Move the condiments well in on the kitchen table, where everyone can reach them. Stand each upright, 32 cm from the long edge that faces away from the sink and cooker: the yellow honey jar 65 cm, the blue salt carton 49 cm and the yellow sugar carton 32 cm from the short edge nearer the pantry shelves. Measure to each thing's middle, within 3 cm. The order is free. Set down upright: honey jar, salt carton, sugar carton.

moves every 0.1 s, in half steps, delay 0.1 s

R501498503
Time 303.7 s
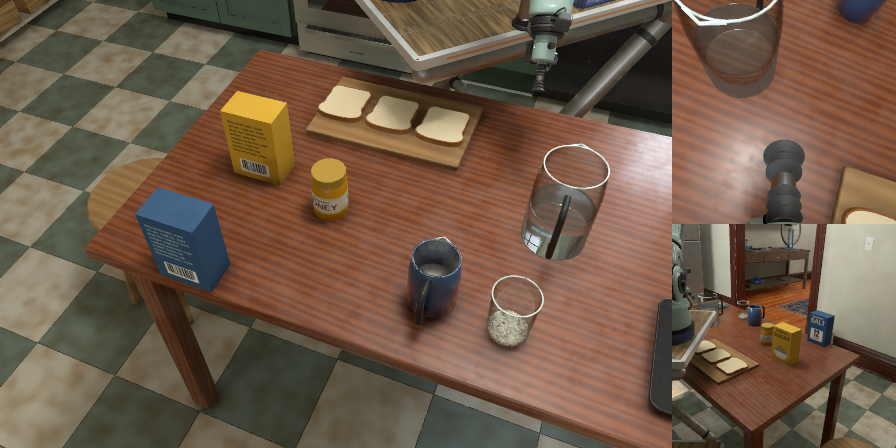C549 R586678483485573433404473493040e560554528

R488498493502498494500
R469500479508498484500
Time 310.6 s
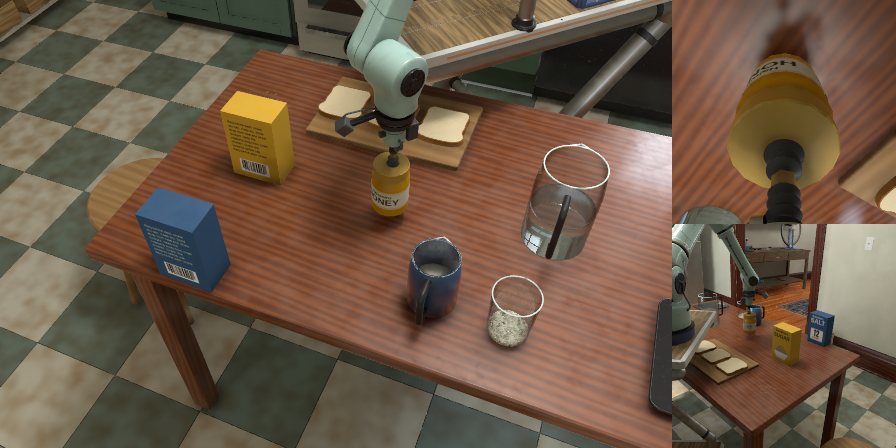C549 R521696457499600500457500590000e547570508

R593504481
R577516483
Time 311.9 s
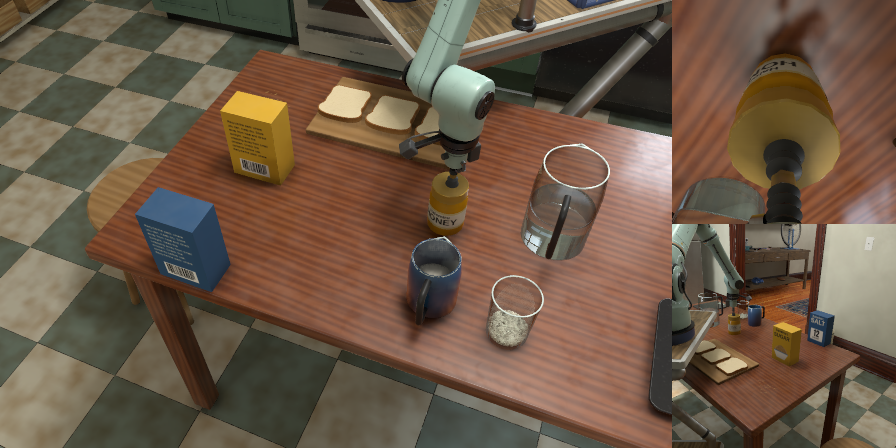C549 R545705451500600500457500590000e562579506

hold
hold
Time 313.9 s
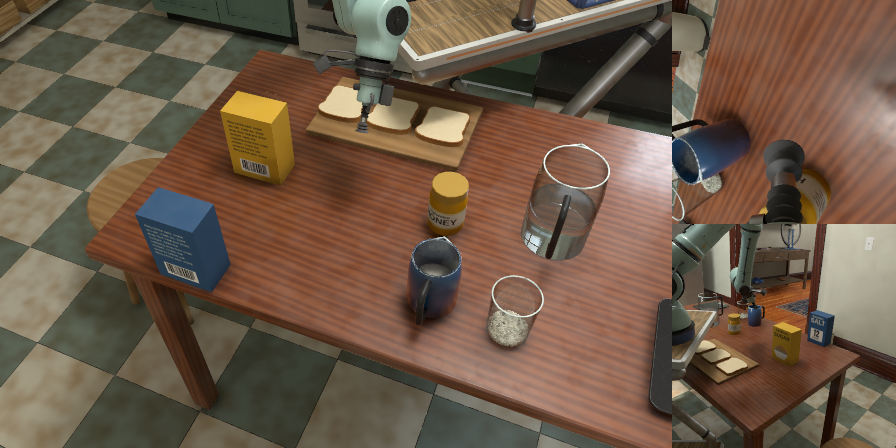C549 R501683466478583448475546585040e485561529

R403480539502522501500
R404486542502522501500e483480545
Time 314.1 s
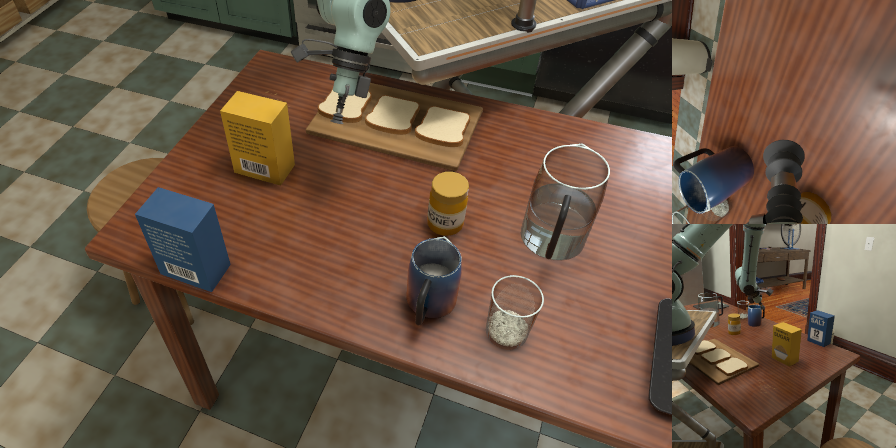C549 R490681470473583450482546587040e481558535

R405488545501522503500
R406494547503520503500
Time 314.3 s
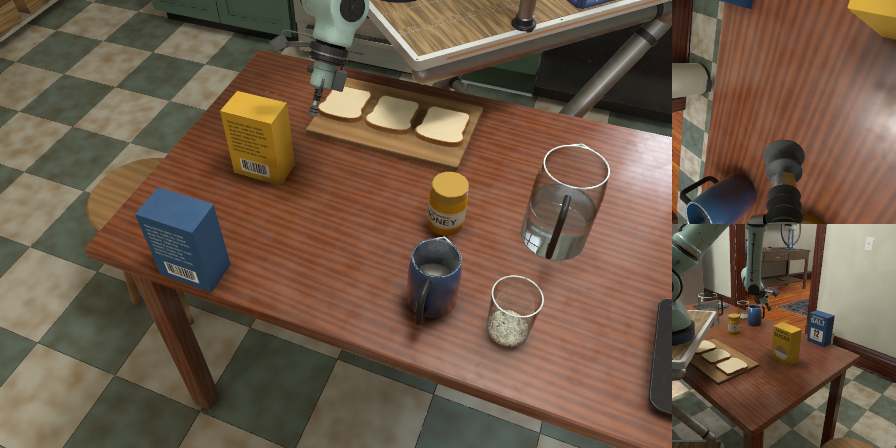C549 R479680475469583453489546588040e479556540

R407500552503518503500
R414508556508516501500
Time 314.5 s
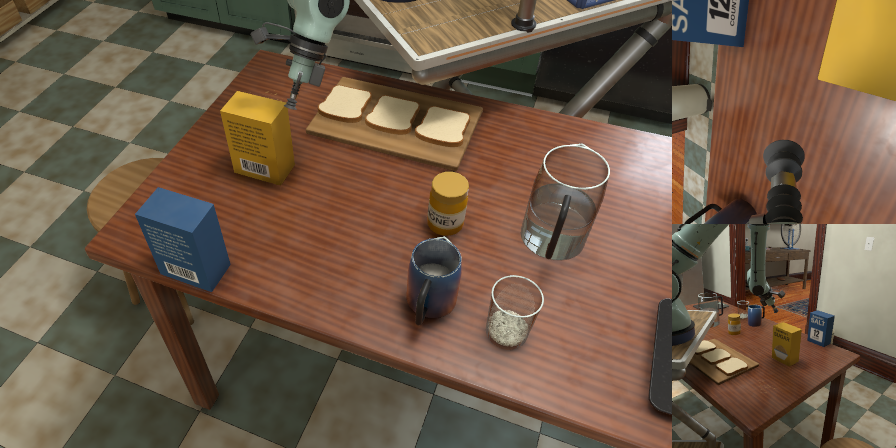C549 R469679480465583457496545589040e476555545

R420516561514512497500e469506535
R437522557518508492500
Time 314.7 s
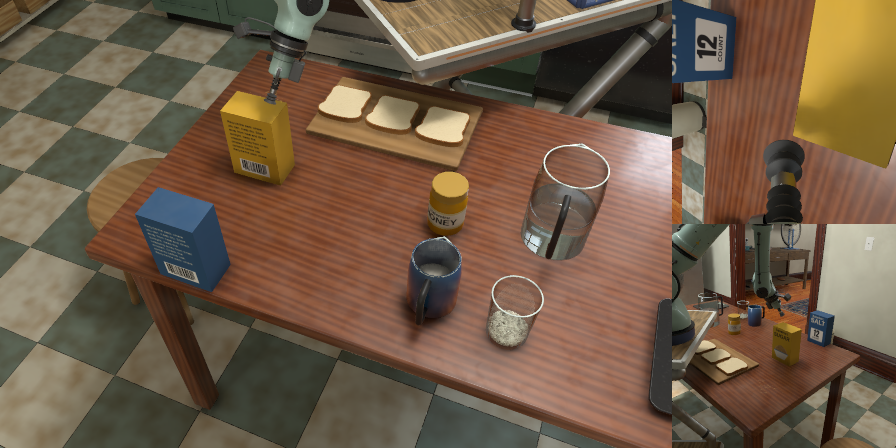C549 R459681486463585462501541591040e473555549

R458526548520504488500
R478518530514502491500e496504500
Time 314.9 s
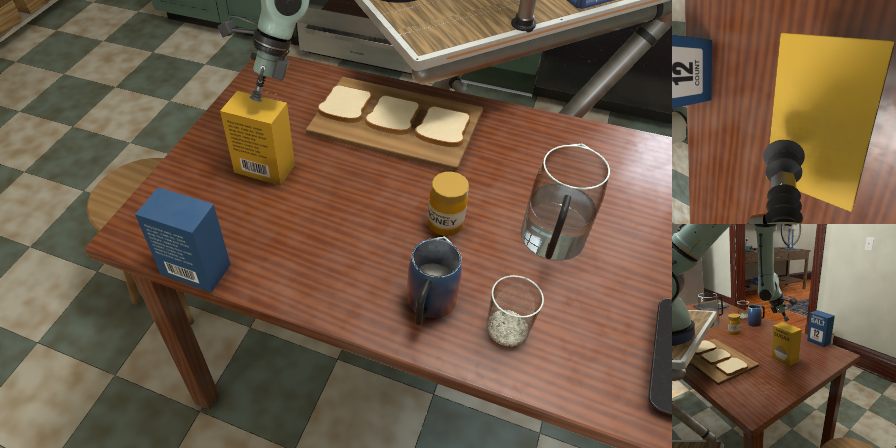C549 R452684493465589469504534594040e470556552

R492508514
hold
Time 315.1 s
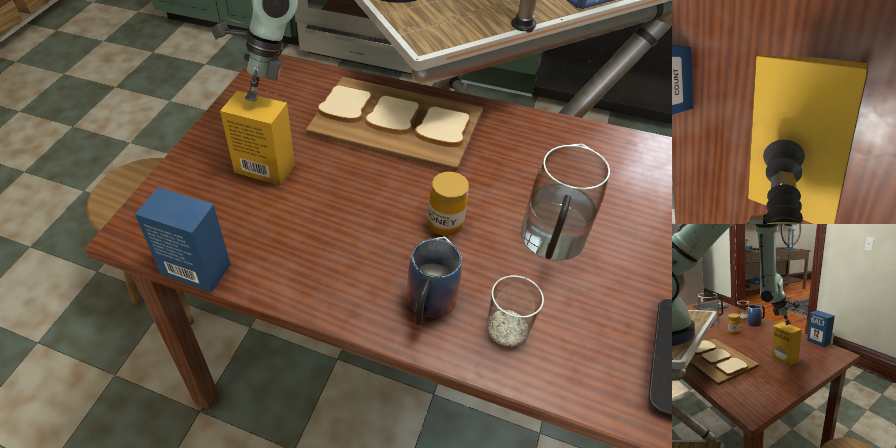C549 R450686495468591473506530595040e470556552

hold
hold
R504500501507500494460
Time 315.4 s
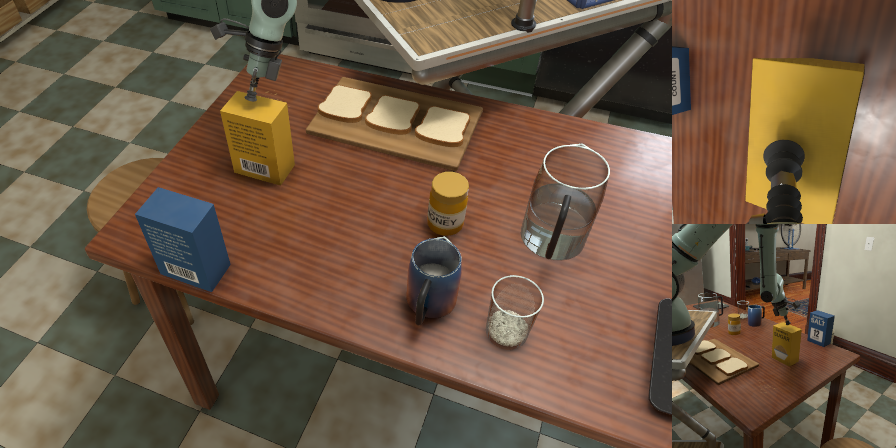C549 R450686495468591473506530595040e469557552

R504506501516500481500
R504508500520502476500
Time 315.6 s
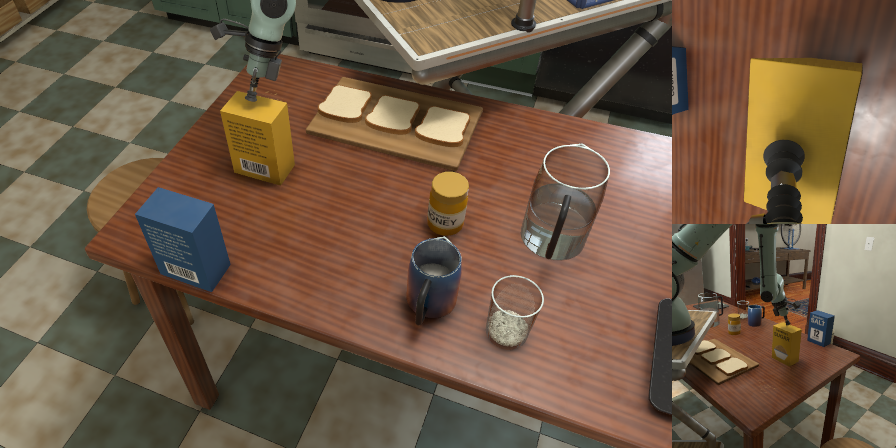C549 R450686496470592475507528596040e470556551

R504506501520502478500
R504504500517500479500
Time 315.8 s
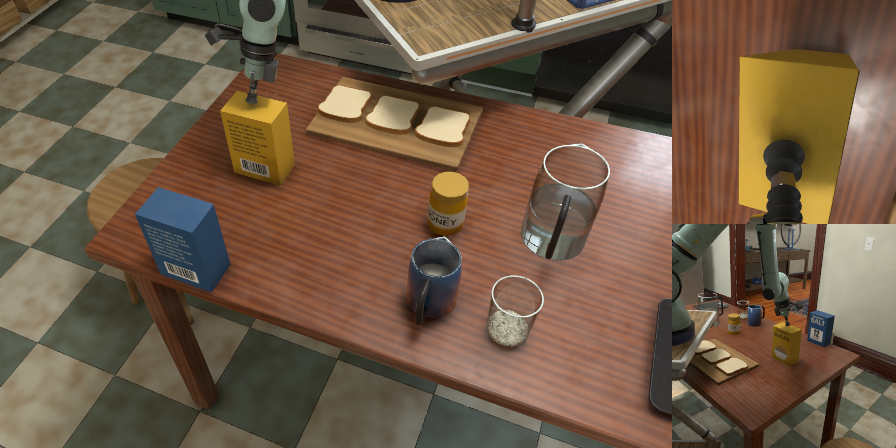C549 R451688496479596483509520598000e478555544

R503504497517500479500e600522399
R503506499520500476500e580538405
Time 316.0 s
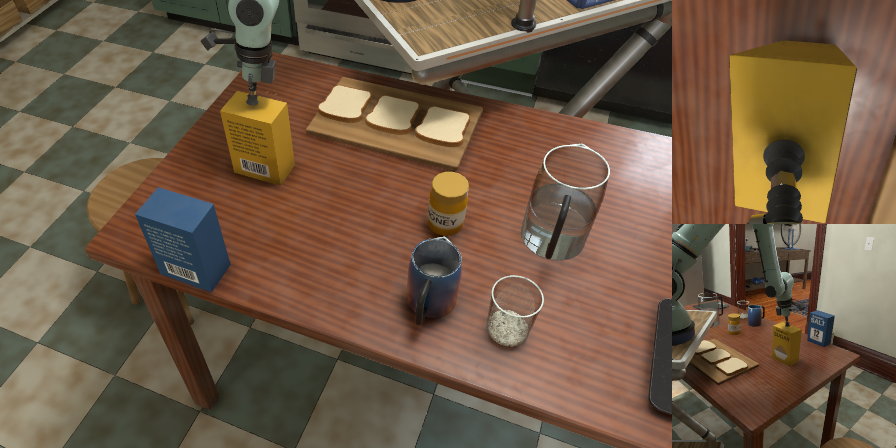C549 R451688495487599489511513599000e488555534

R503506503518500481500e544536438
R500506504510500491500e513520473
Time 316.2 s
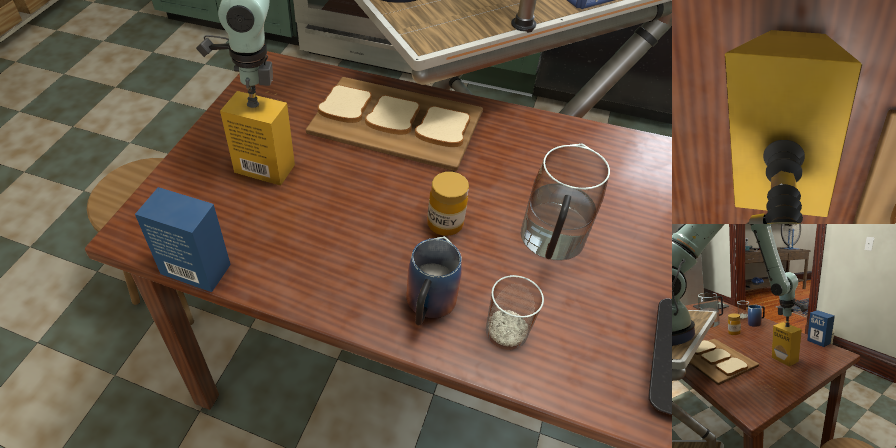C549 R451689495496600496511504599000e497559523

R500508504
R501494503499500502500
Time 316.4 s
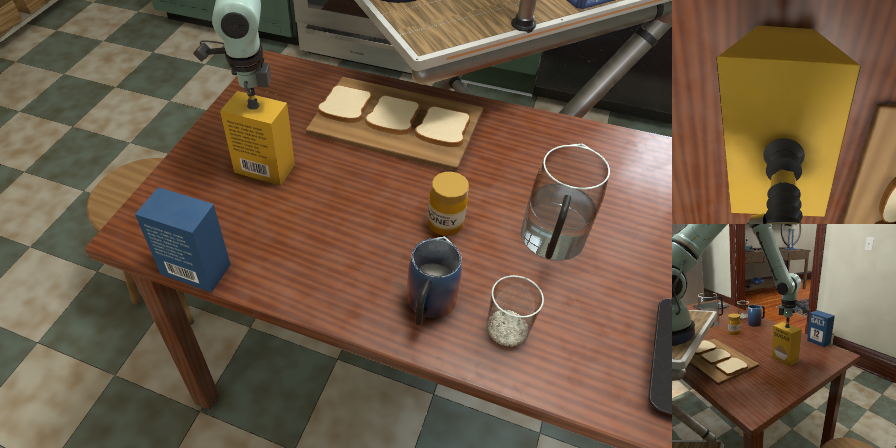C549 R451690495500600500511500599000e498562520

hold
hold
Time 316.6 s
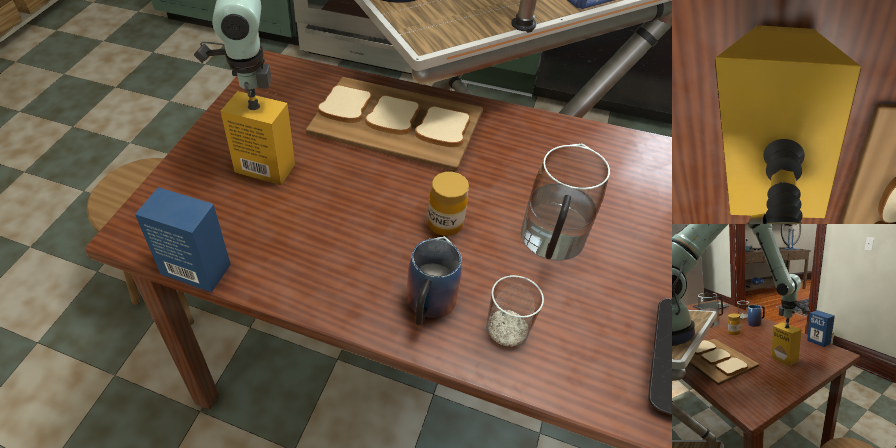C549 R451690495500600500511500599000e498562520

hold
R502494501
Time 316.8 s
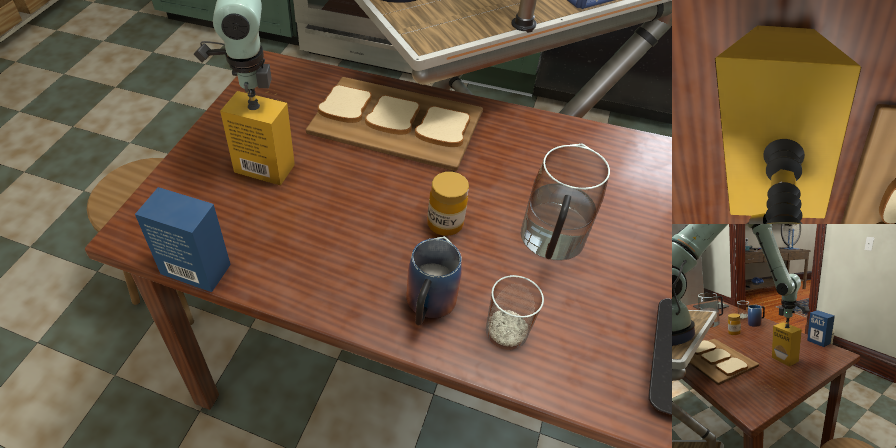C549 R451690495500600500511500599000e498562520

hold
R502492501
R502478501501500498500
R507464498
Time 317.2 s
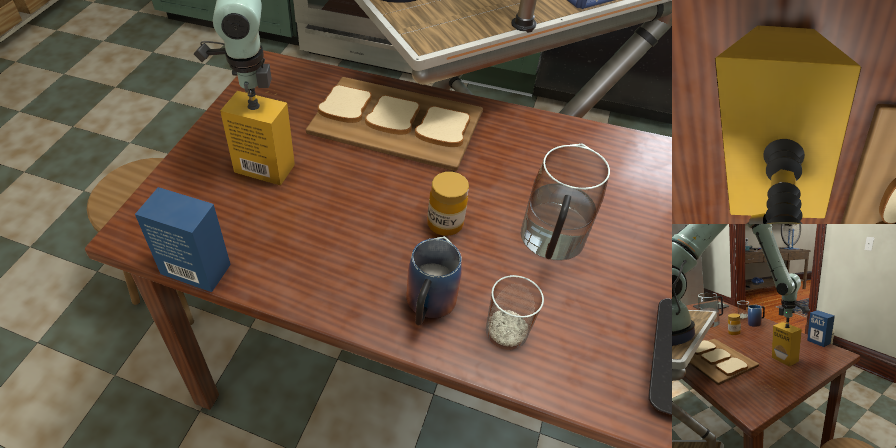C549 R451690495500600500511500599000e499561520

R521458489
R541456477
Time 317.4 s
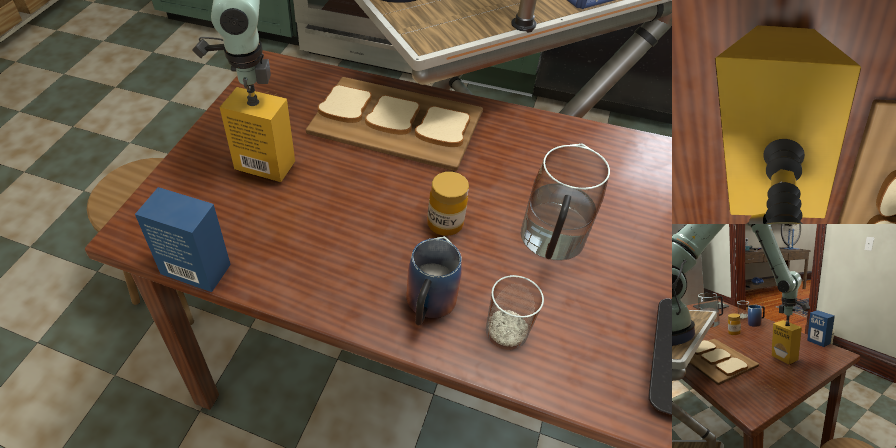C549 R452687495501600501511499599000e501560521

R561468464
R570490459
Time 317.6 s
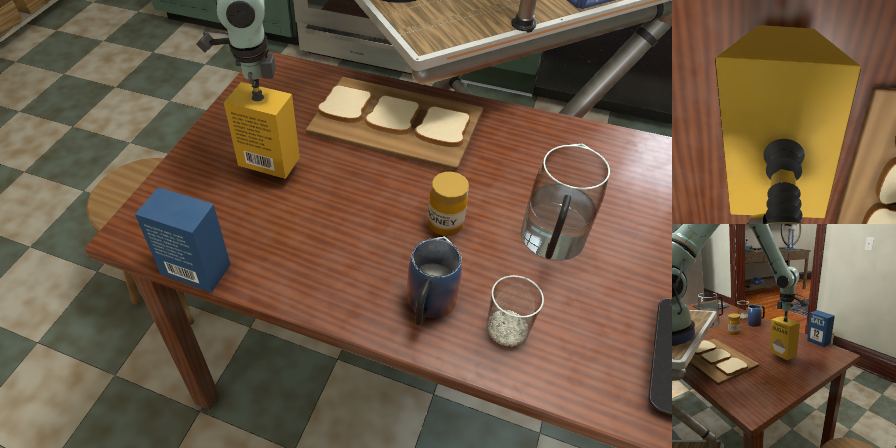C549 R456682493501600501511499599000e506557521

R561514464
R544526474
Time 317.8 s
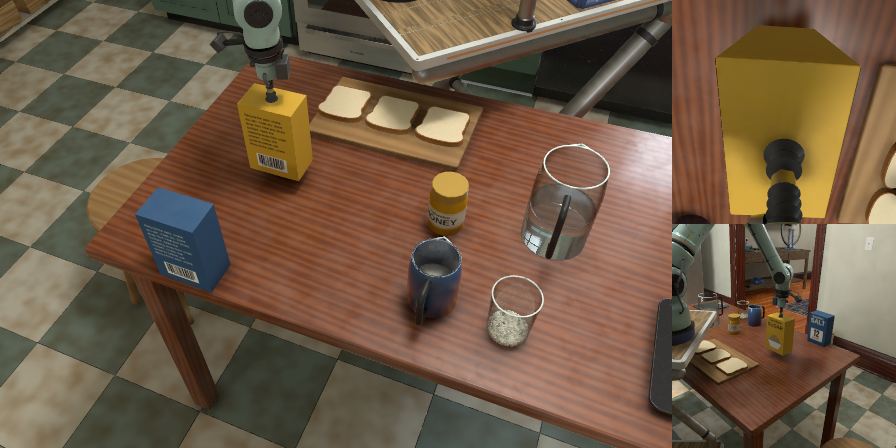C549 R464682488500600501512499599000e511557520

R524528488
R510526497
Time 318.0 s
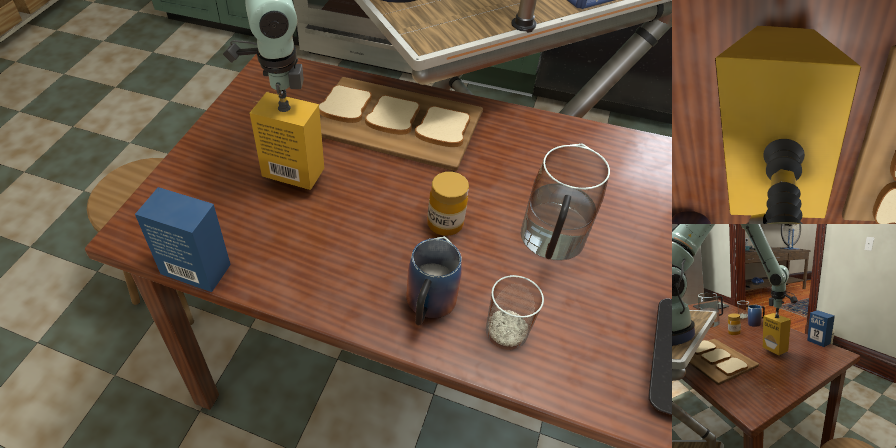C549 R468685485500600500512500599000e513558518

R499516502
R499506502
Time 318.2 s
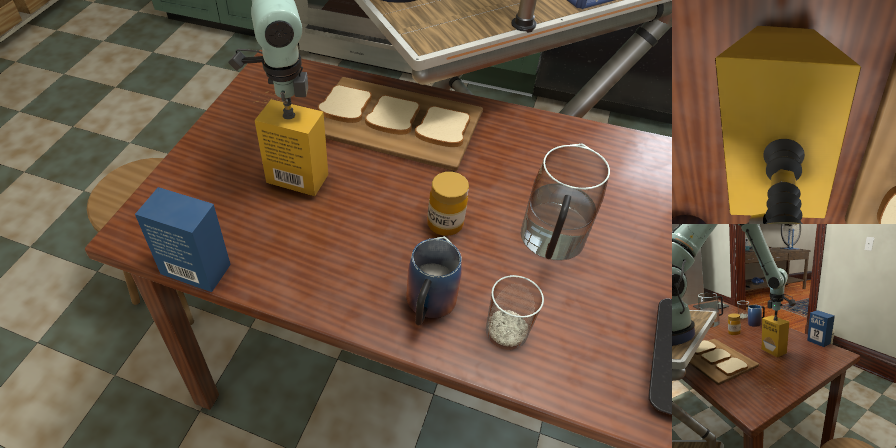C549 R470689484500600500511499599000e512560517

hold
R502498501
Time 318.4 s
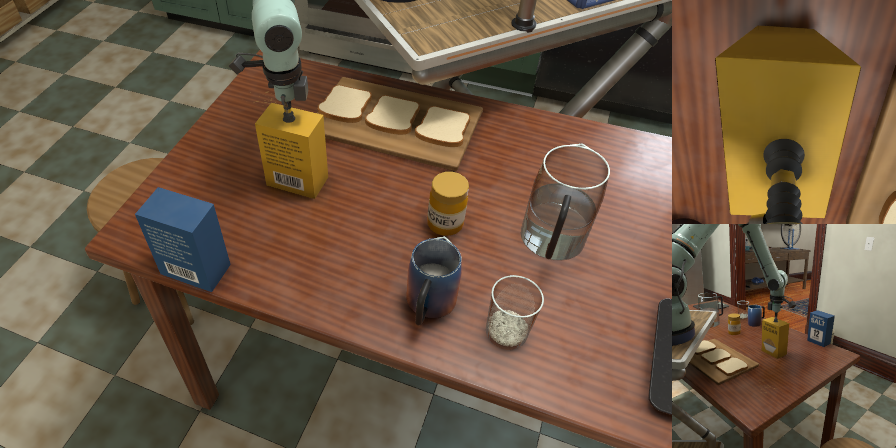C549 R469690484500600500511500599000e511561516

hold
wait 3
R499498502
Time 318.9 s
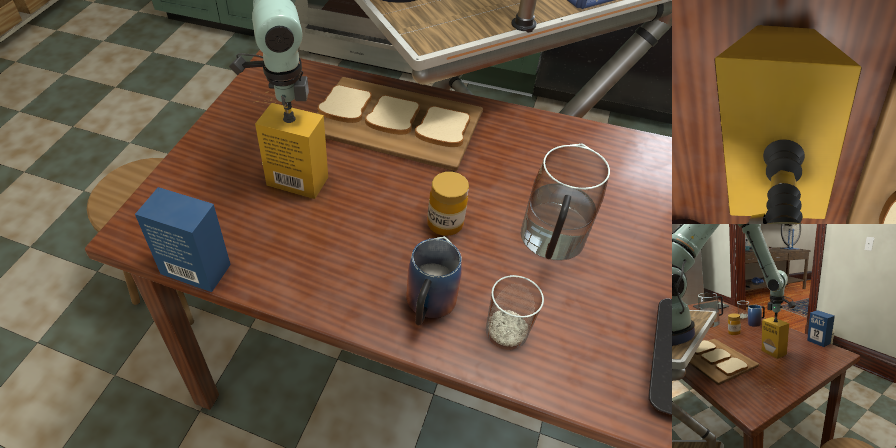C549 R469690484500600500511499599000e511561516

hold
hold
hold
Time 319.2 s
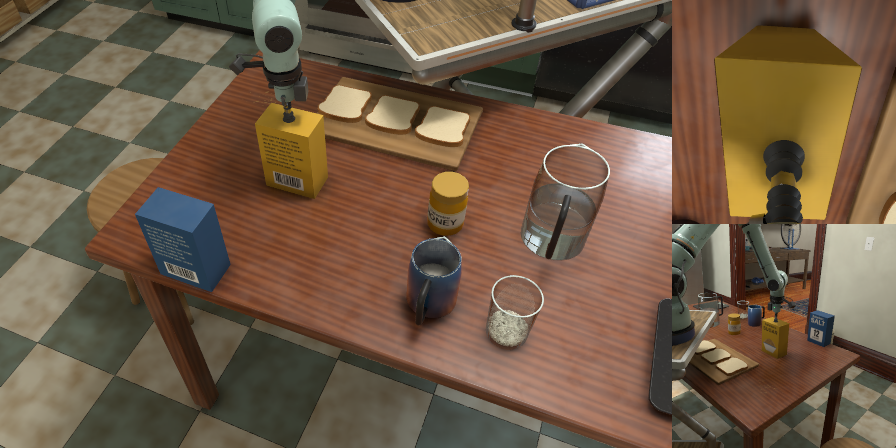C549 R469690484500600500511500599000e511561516

hold
R500500500500500500530
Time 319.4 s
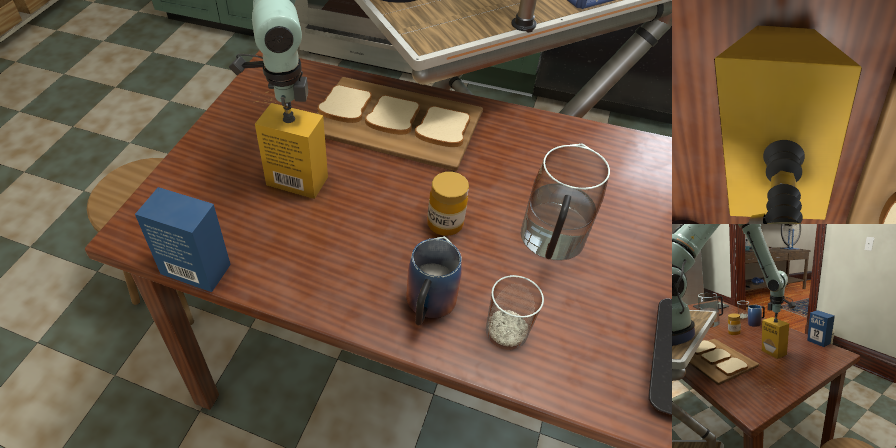C549 R469691484500600501511499599000e511561516

hold
hold
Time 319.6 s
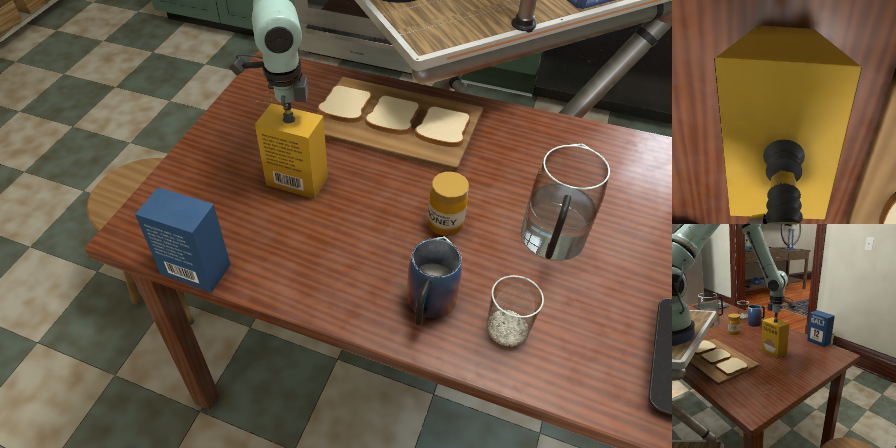C549 R469691484501600501511499599000e511562516

hold
R500494500497500501500
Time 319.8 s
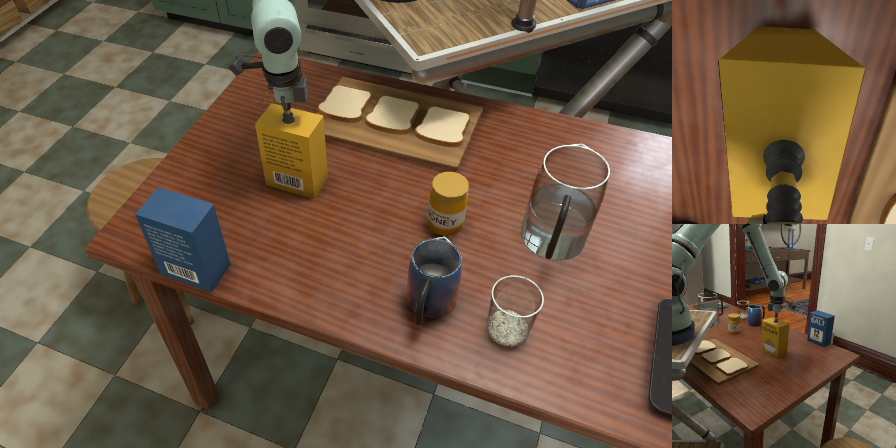C549 R469691484500600501511499599040e511562516

R493476491490498509500
R485462479483498515500
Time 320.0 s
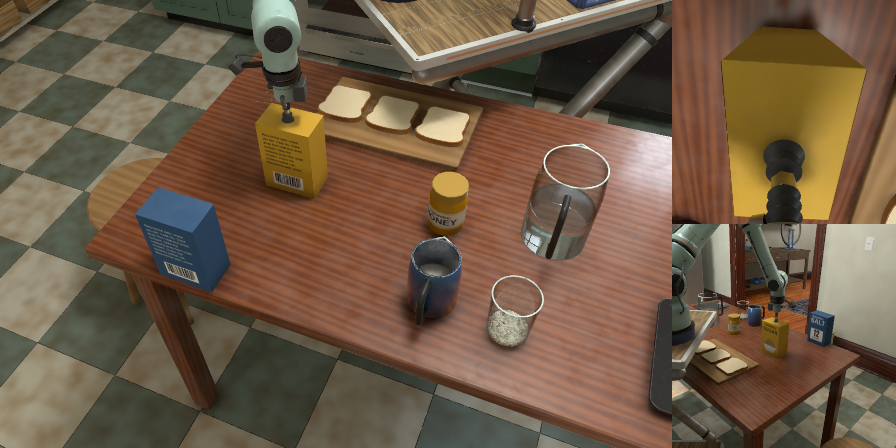C549 R469690484499600499511501599040e511561516

R473458466479494520500
R462462455477490521500
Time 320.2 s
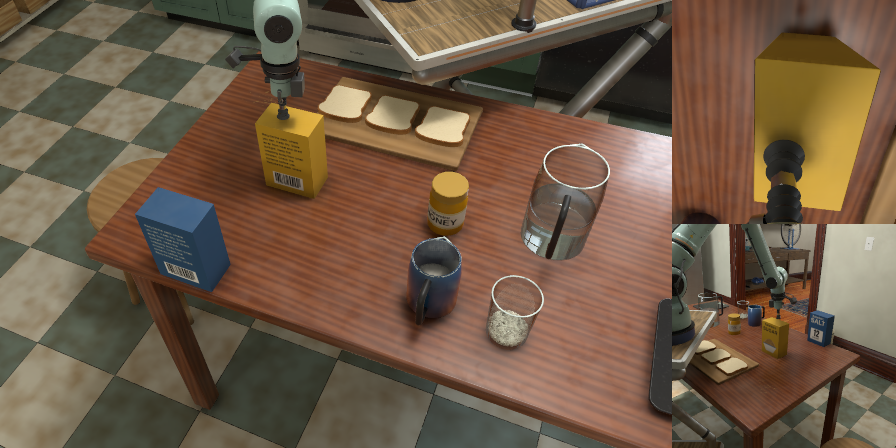C549 R466686481493599492510509599040e510558519

R461470452479488522500
R464478456480488522500
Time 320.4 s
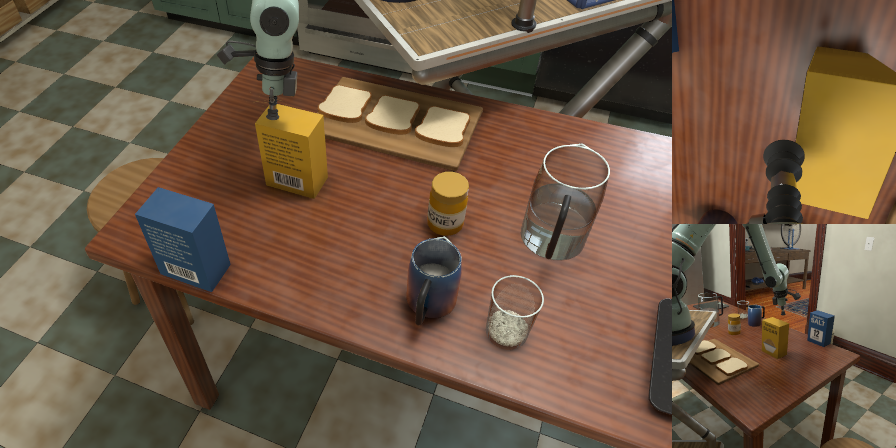C549 R462682475485597483504518598040e507555523

R467484459483488521500
R467486459483486521500
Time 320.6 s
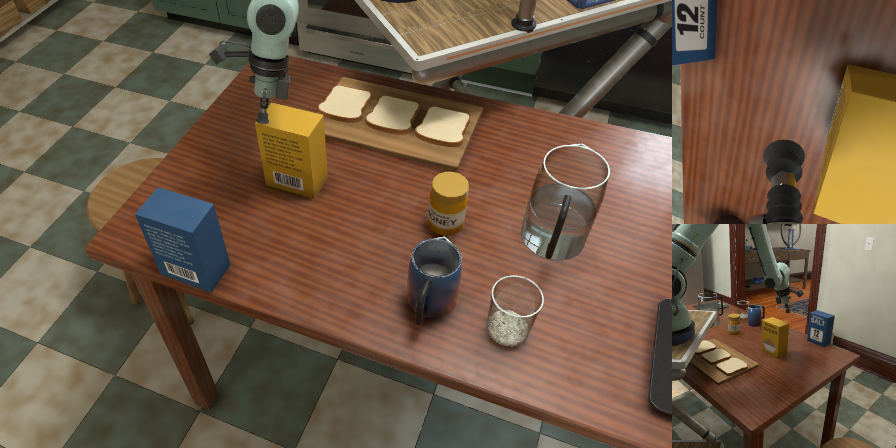C549 R458680470478594475498525597040e499555528

R464488454484484524500
R460488450483484526500e433530519
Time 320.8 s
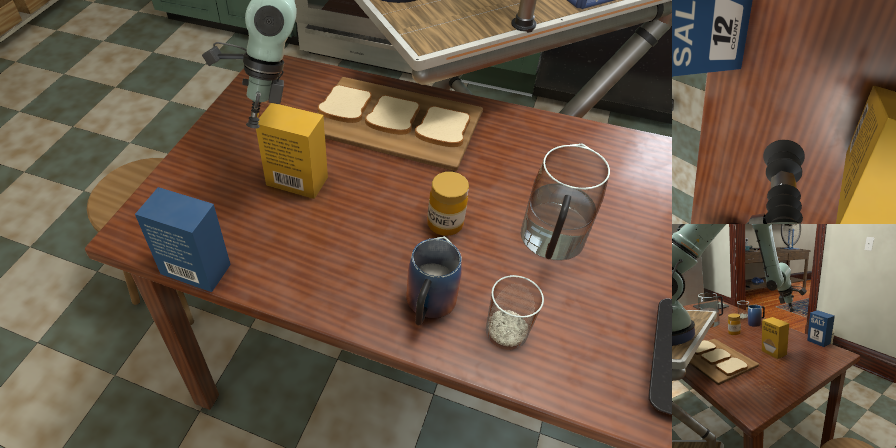C549 R453679465472591469490530595040e487556533

R458492443485482526500e447536503
R451496438490480526500
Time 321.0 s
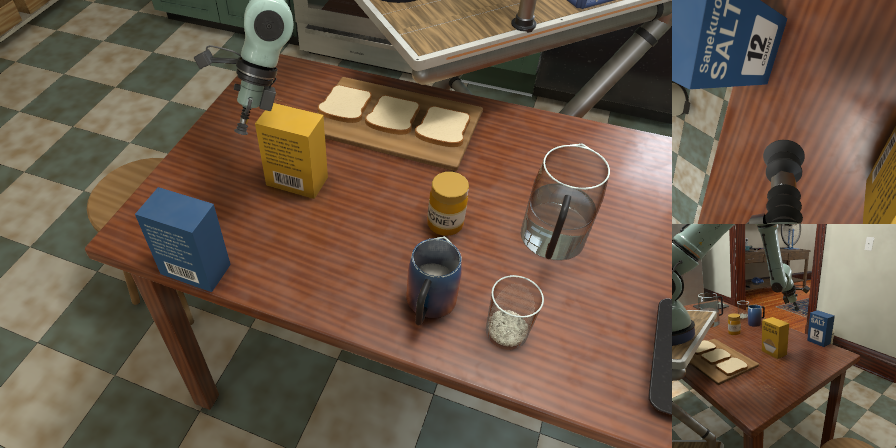C549 R449678459465585462481534592040e480559535

R443500431498478523500
R441504425505478519500
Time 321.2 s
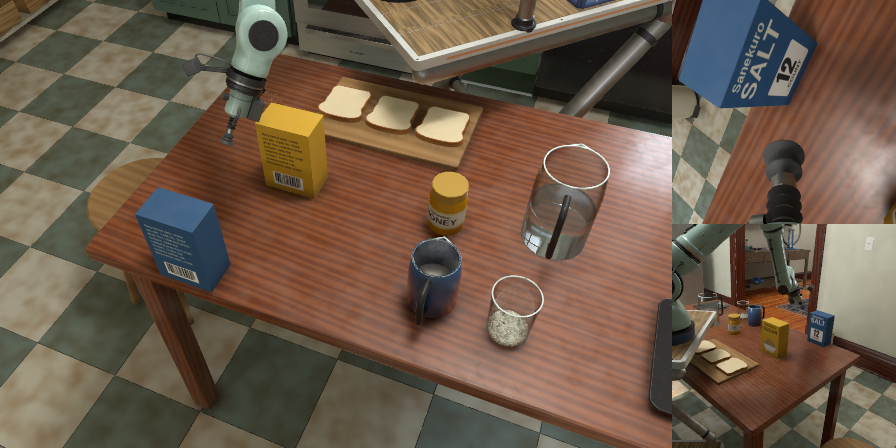C549 R443678452460581457470533589040e476563534

R444508429510480513500
R449510437513484505500
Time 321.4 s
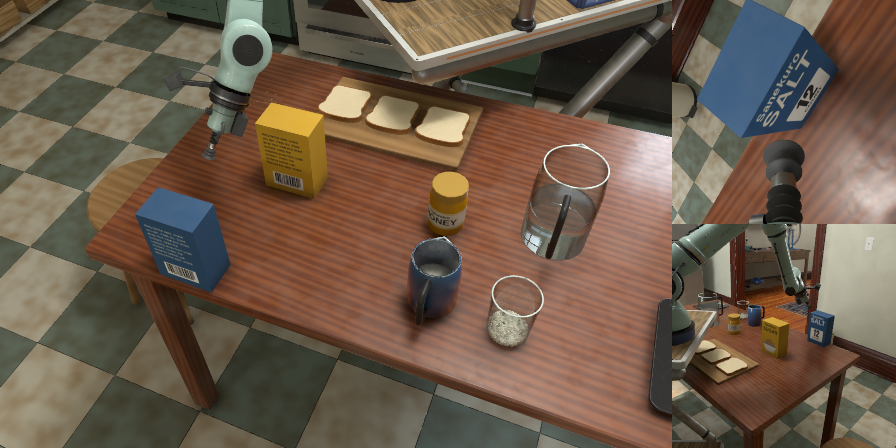C549 R436679444459580456461528588040e476568528

R461510452513490499500
R471510463513494494500
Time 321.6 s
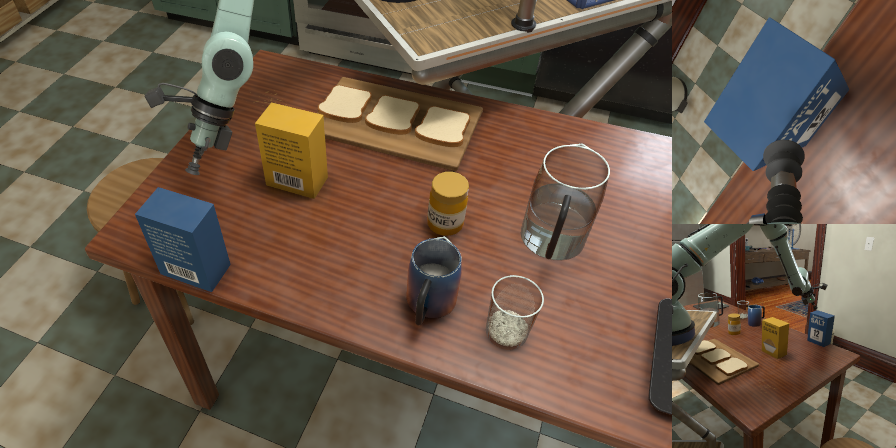C549 R430681437461582458456524587040e480573521

R476508469512496492500e562548430
R477508470513496490500e547558441
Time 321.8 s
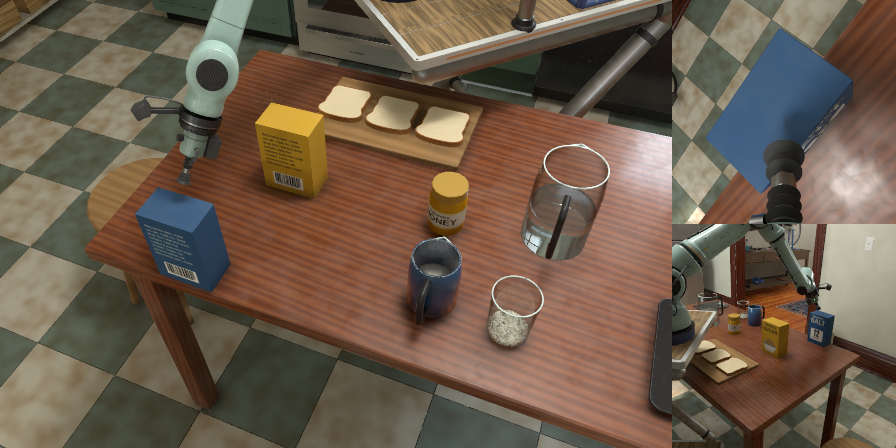C549 R427682433464585461455521587040e487577513

R479514472514498491500e529566449
R483516476513498490500e513562462
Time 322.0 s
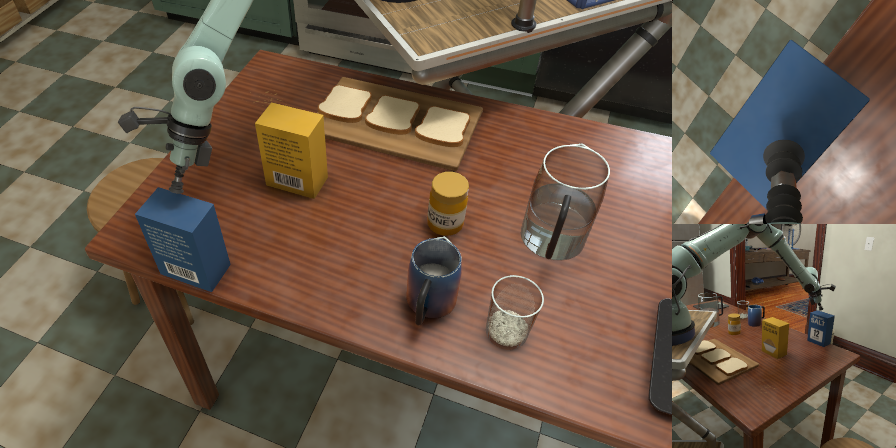C549 R424683430468588465455518587040e492583506

R492508488507500494500e503536482
hold
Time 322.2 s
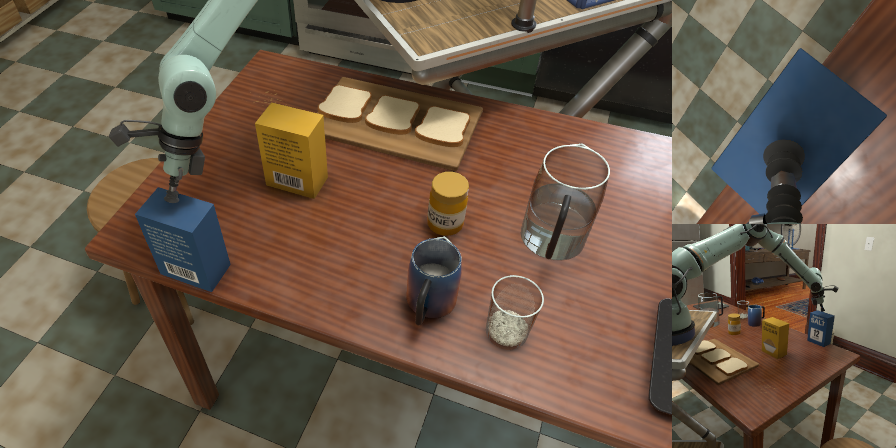C549 R423686427472591469455516588040e494591502

R501496503500500500500
hold
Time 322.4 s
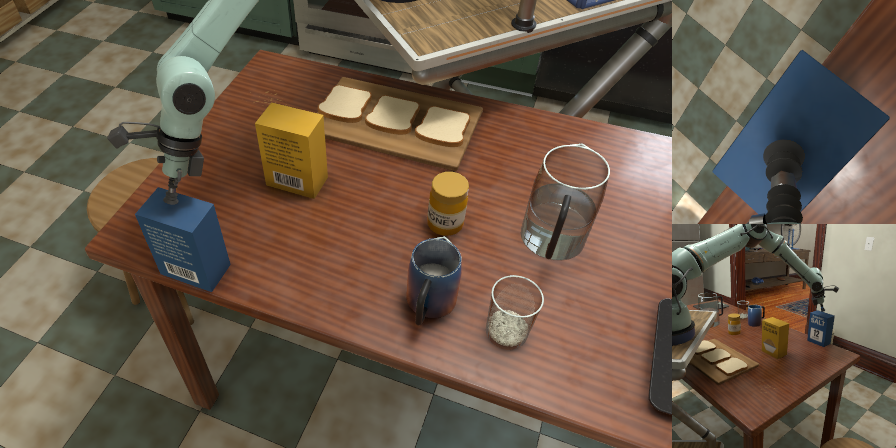C549 R423685427472591470455515588040e494592501

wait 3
R501494503
hold
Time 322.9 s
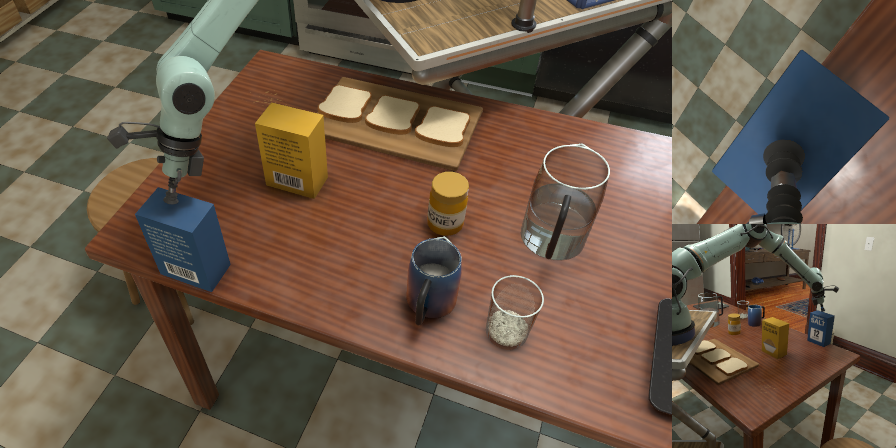C549 R423685427472591470455515588040e494592501

R501496503
hold
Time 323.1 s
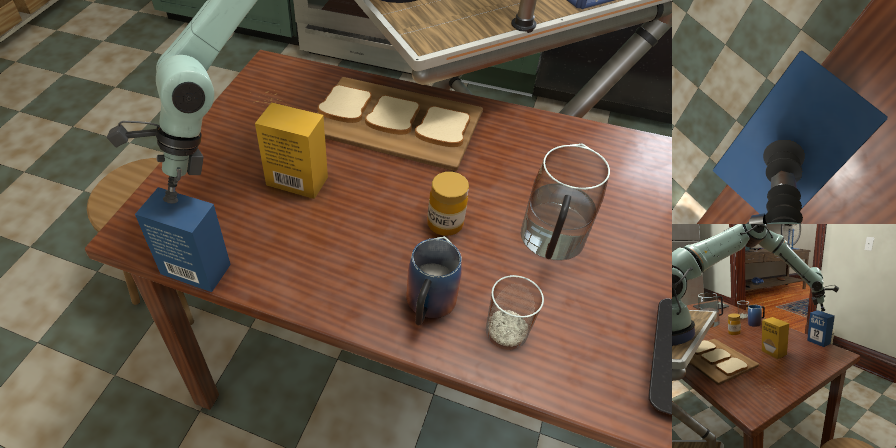C549 R423685427472591470455515588040e494591501

hold
R501498503501500498460
R501502503507500492500
R501504503516500487500
